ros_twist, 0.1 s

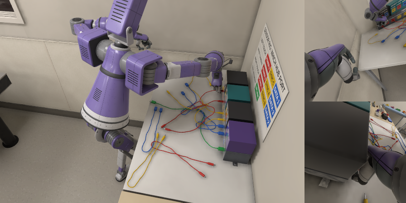R 552 -364 33, 22 -17 -96, -91 -39 -14, 4, tips 15 33 106, 18 59 108, 7 46 62, -10 44 56. L 429 188 188, 14 -12 -98, -77 60 -19, 7, tips 17 -31 106, 18 -63 108, 6 -43 74, -10 -40 66. Base. Camera -578 -823 1041, 52 50 -69, 67 -74 -3

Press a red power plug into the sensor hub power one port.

right_twist: {linear: {x: -0.052, y: 0.086, z: 0.127}, angular: {x: -0.13, y: 0.15, z: -0.04}}
right_gripper: {position: 0.009}
right_thumb: {thumb_x: 0.012, thumb_y: -0.001, thumb_z: -0.005}
right_index: {index_x: 0.000, index_y: 0.000, index_z: 0.000}
right_middle: {middle_x: 0.000, middle_y: 0.004, middle_z: 0.027}
right_ring: {ring_x: 0.000, ring_y: -0.011, ring_z: 0.022}
left_twist: {linear: {x: 0.000, y: 0.000, z: 0.000}, angular: {x: 0.00, y: 0.00, z: 0.00}}
left_gripper: {position: 0.007}
left_thumb: {thumb_x: 0.000, thumb_y: 0.000, thumb_z: 0.000}
left_index: {index_x: 0.000, index_y: 0.000, index_z: 0.000}
left_middle: {middle_x: 0.000, middle_y: 0.000, middle_z: 0.000}
left_ring: {ring_x: 0.000, ring_y: 0.000, ring_z: 0.000}
cmd_vel: {linear: {x: 0.000, y: 0.000}, angular: {z: 0.00}}
